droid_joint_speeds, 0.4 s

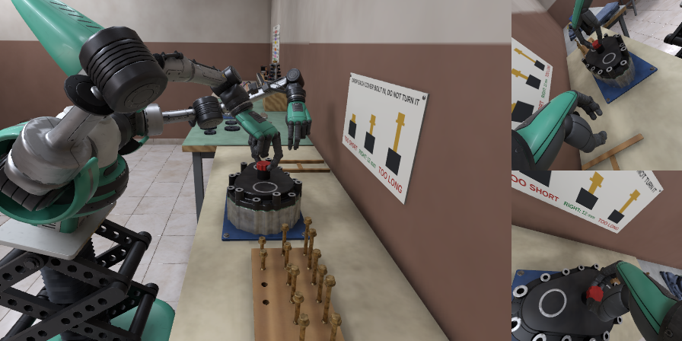R joints 152 16 -112 99 96 -88 108, 537 -20 146, 0 1 -100, 83 -55 0, 21, tips 18 31 123, 24 64 124, 6 68 126, -10 43 56, -22 41 51. L joints 105 32 -54 49 100 -103 -67, 646 226 119, -1 2 -100, 0 100 2, 30, tips 15 -24 124, 24 -69 125, 6 -69 125, -10 -40 66, -21 -39 60. Torso joints 115. Base. Camera 485 -762 429, 4 92 -38, 100 -4 1

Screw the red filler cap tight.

[0.00, 0.01, 0.00, 0.01, 0.00, 0.00, 0.01, 1.00, -0.014, 0.000, 0.003, 0.002, -0.003, 0.001, -0.001, -0.006, 0.000, 0.000, 0.000, 0.000, 0.000, 0.000, 0.000, 0.00, 0.01, 0.00, 0.02, 0.00, 0.00, 0.01, 0.69, 0.000, 0.000, 0.000, 0.000, 0.000, 0.000, 0.000, 0.000, 0.000, 0.000, 0.000, 0.000, 0.000, 0.000, 0.000, 0.000, 0.000, 0.000, 0.000]
